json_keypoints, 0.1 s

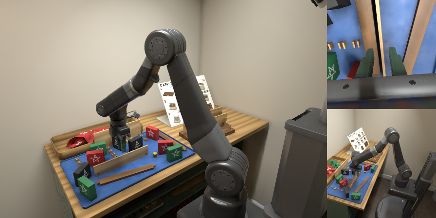R 530 146 97, 0 -1 -100, -100 0 0, 26. Base. Camera -268 495 618, 75 -56 -36, -60 -80 -2
{"arm": {"points": [529.9, 147.1, 217.0, 552.6, 146.4, 97.0, 506.6, 146.5, 97.1]}, "base": [0.0, 0.0, 0.000]}

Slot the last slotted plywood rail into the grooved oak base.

{"arm": {"points": [529.5, 146.5, 202.3, 552.3, 145.9, 82.3, 506.4, 146.0, 82.3]}, "base": [0.0, 0.1, 0.001]}
